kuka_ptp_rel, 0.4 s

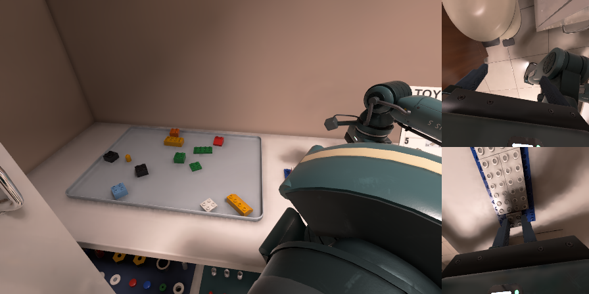R joints 93 140 -89 114 -92 94 -58, 79 -594 835, -2 0 -100, 53 -85 -1, 24. L joints -46 15 -3 125 1 -80 -160, 133 283 528, 0 13 -99, 13 -98 -13, 110. Torso joints 263. Base. Head -50 36. Camera 86 -67 1207, 52 -62 -58, -77 -64 0

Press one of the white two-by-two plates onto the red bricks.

R: PTP_REL {A1 0.10, A2 0.03, A3 -1.39, A4 0.02, A5 -0.60, A6 -1.19, A7 0.04}
R: GRIP(13.5)
